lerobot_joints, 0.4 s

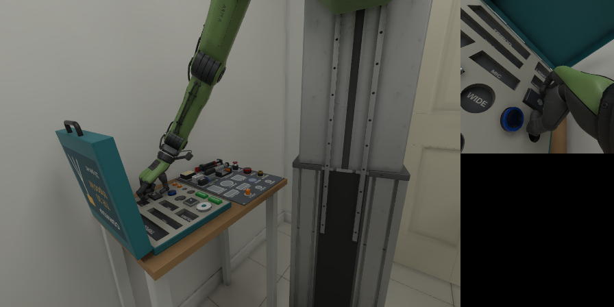R joints -34 41 36 30 42, 66 -591 817, -1 -17 -99, 98 -22 3, 26, tips 17 18 106, 16 76 108, 6 44 74, -9 40 65. Torso joints 931. Base. Camera 517 -1 1159, -83 -48 -27, -49 87 -6
{"j1.pos": -34.2, "j2.pos": 40.5, "j3.pos": 36.1, "j4.pos": 29.6, "j5.pos": 42.3, "grip.pos": 28, "thumb_x.pos": 16.5, "thumb_y.pos": 18.2, "thumb_z.pos": 106.4, "index_x.pos": 16.3, "index_y.pos": 75.6, "index_z.pos": 107.6, "middle_x.pos": 6.5, "middle_y.pos": 43.7, "middle_z.pos": 74.1, "ring_x.pos": -9.5, "ring_y.pos": 39.9, "ring_z.pos": 65.4, "t1.pos": 930.9, "forward.pos": 0.0, "left.pos": 0.0, "turn_left.pos": 0.0}

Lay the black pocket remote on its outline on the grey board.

{"j1.pos": -33.9, "j2.pos": 40.4, "j3.pos": 35.7, "j4.pos": 29.8, "j5.pos": 42.1, "grip.pos": 20, "thumb_x.pos": 16.5, "thumb_y.pos": 23.2, "thumb_z.pos": 106.4, "index_x.pos": 16.4, "index_y.pos": 72.3, "index_z.pos": 107.6, "middle_x.pos": 6.5, "middle_y.pos": 43.4, "middle_z.pos": 74.1, "ring_x.pos": -9.5, "ring_y.pos": 40.1, "ring_z.pos": 65.1, "t1.pos": 930.6, "forward.pos": 0.0, "left.pos": 0.0, "turn_left.pos": 0.0}
